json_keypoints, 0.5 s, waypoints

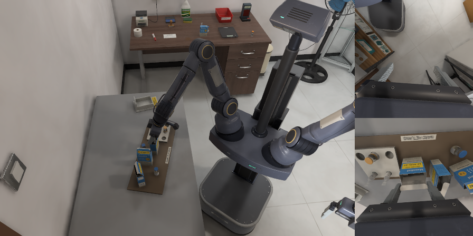R 389 -438 952, 18 -31 -93, 87 50 0, 69. L 377 422 1088, 0 0 -100, 0 100 0, 110. Base. Camera 936 130 1930, -55 -40 -73, -59 81 0
{"right": {"points": [368.0, -401.4, 1063.8, 350.9, -460.4, 951.7, 427.6, -416.1, 951.6]}, "left": {"points": [376.8, 421.7, 1208.2, 376.6, 486.6, 1088.1, 376.5, 356.6, 1088.2]}, "base": [0.0, 0.0, 0.000]}

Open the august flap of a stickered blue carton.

{"right": {"points": [393.9, -444.5, 1071.9, 357.9, -466.1, 951.9, 430.4, -423.6, 951.9]}, "left": {"points": [376.6, 421.7, 1208.3, 376.5, 486.7, 1088.3, 376.4, 356.7, 1088.3]}, "base": [0.0, 0.1, 0.000]}
